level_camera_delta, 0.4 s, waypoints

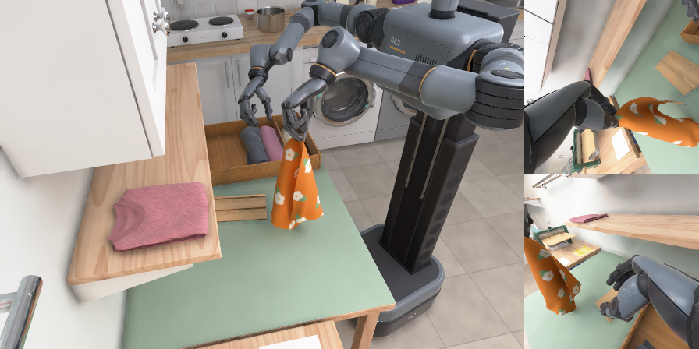R -30 605 997, 37 74 -56, -83 0 -56, 35, tips 17 21 124, 26 73 125, 6 73 125, -13 40 67. L 71 508 755, 8 91 -40, 98 0 18, 0, tips 16 -42 124, 24 -54 126, 6 -49 124, -14 -43 56. Base. Camera 1699, -3 64 77, 100 5 0

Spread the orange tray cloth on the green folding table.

R500500500501500500501t500500500i500500500m500500500r500500500 L500500500t503483494i499510497m500506497r500500500 B500500500
